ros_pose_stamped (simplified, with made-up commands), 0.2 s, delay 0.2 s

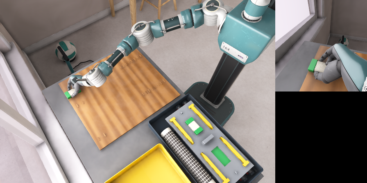R 747 -492 28, 61 -10 -79, -16 -99 0, 20, tips 15 21 125, 15 69 126, 7 44 74, -10 41 65, -21 39 59. Base. Camera 873 179 1005, -33 -37 -87, -71 70 -3
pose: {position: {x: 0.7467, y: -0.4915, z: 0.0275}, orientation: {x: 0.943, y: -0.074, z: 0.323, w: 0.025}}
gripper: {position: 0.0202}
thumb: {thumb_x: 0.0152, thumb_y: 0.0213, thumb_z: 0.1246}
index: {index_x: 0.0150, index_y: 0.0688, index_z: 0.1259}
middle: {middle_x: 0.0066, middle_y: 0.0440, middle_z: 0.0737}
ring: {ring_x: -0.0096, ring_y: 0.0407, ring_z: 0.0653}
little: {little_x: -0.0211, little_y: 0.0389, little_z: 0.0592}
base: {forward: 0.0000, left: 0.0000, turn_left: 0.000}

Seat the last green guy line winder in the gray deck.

pose: {position: {x: 0.7449, y: -0.4867, z: 0.0531}, orientation: {x: 0.944, y: -0.072, z: 0.323, w: 0.024}}
gripper: {position: 0.0046}
thumb: {thumb_x: 0.0157, thumb_y: 0.0324, thumb_z: 0.1226}
index: {index_x: 0.0160, index_y: 0.0591, index_z: 0.1231}
middle: {middle_x: 0.0066, middle_y: 0.0441, middle_z: 0.0685}
ring: {ring_x: -0.0095, ring_y: 0.0408, ring_z: 0.0614}
little: {little_x: -0.0201, little_y: 0.0393, little_z: 0.0556}
base: {forward: 0.0000, left: -0.0001, turn_left: 0.000}
